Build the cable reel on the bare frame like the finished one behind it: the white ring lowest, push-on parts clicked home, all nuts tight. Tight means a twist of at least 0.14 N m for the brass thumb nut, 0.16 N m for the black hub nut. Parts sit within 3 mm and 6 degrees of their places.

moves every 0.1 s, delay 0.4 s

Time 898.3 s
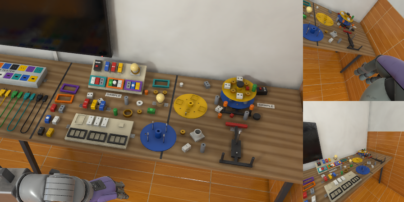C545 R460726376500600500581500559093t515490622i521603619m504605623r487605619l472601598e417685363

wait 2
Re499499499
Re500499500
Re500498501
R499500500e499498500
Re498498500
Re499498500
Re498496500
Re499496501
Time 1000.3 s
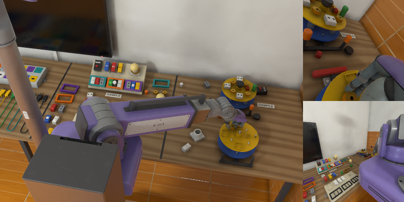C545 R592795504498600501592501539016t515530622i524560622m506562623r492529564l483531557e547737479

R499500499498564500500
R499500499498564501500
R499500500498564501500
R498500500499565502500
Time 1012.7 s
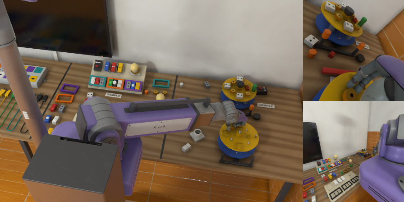C545 R592796503500600498565502576030t514525622i524570623m506570623r491532579l482532570e552738473

R500498500501434502500
R500499500500434502500
R500499500500434501500
R500499500500434501500
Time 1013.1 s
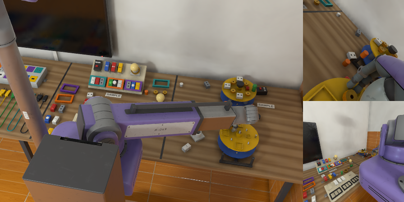C545 R592796503501600499487501599030t514525622i524570623m506570623r491532579l482532570e572739469

R500498501499434501500
R500499501499434501500
R500498501499447501500
R500498500499470501500
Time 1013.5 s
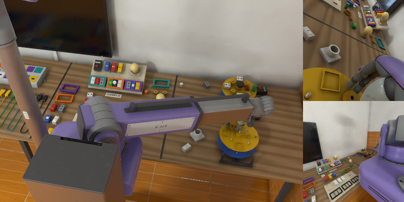C545 R592796503502600500422501563030t514525622i524570623m507570623r491532579l482532570e592739481

hold
R499499500499498500500
hold
hold
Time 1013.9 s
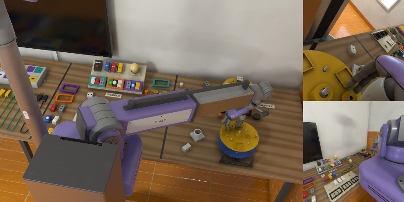C545 R592795503501600501402501480030t514525622i524570623m507570623r491532579l482532570e596740500

hold
hold
R500500499
hold
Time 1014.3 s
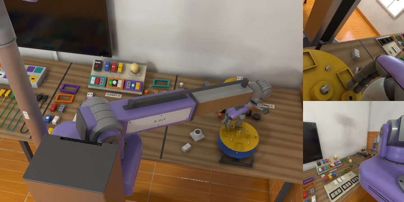C545 R592795503500600500403500476030t514525622i524570623m506570623r491532579l482532570e596740503

hold
R499500500
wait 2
R500499500500502500500t501501500i500501500m500498500
R500499500500503500500t501505500i500498500m500495500
R500499500500503500500m500495500
R499499500500503500500t500504500m500495500
R499499500500503500500t500504500i500498500m500495500
R499499499500503500500t500499500m500494500
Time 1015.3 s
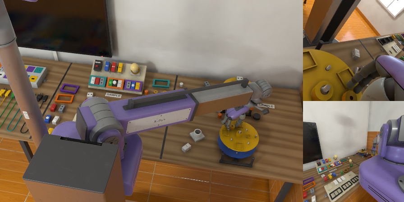C545 R592796503500600500403500477030t515525622i524570623m506570623r491532579l482532570e596740503

R499499499500505500500i500498501m500500499
R500500499500511500500i500498501
R500500500500530500500i500496500
R500500500500550500500i500493499
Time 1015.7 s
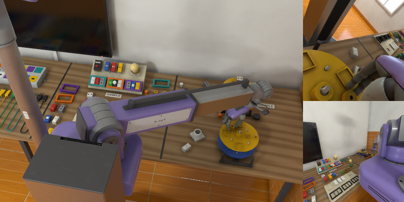C545 R592796503500600500402500481022t515529622i524568623m507564623r491532579l482532570e596740502

R499499499501562500500i500493499
R499499499501566500500t500503500i499498500
R499499499501567500500t501508498i499497499m500497499r501499497l501500499
R500499500501567500500t501513496i499496499m499494498r501499496l501499496
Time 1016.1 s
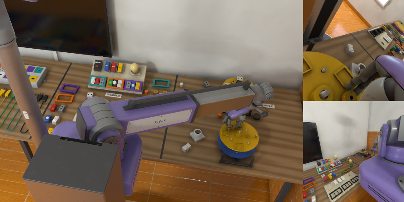C545 R592796503500600499400500498022t515528622i524565623m507565623r491532579l482532570e597740498

R500498500501567499500t501513496i499494499m499493498l502499496
R500498500500567499500m499492497r500499496l501499496
R499498500500567499500i498493498r500499496l501499496
R499499499500566499500t501510496r500499496l501499496
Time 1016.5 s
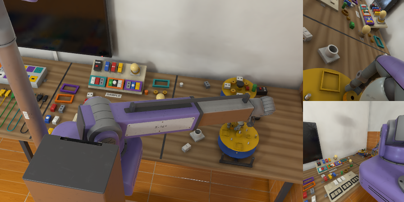C545 R592796503500600499431501573019t515530622i524561623m507565623r491532578l482532570e591740479

R500499499500563499500r500499496l501500496
R500499499500559498500t501510497r500499496l501500496
R500499499500554498500
R500498499500551498500t500510497i499492498r500499496l500500498
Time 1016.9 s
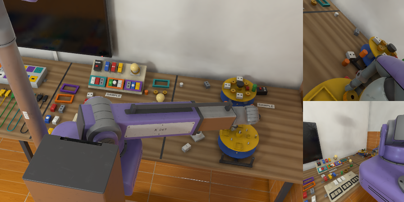C545 R592796503499600499511501599016t515532621i524561623m506565623r492530574l483531564e570739469

R500499500500548499500
R500499500499550499500t499510497r500500496l500500498
R500499499499553499500
R500499499499557499500
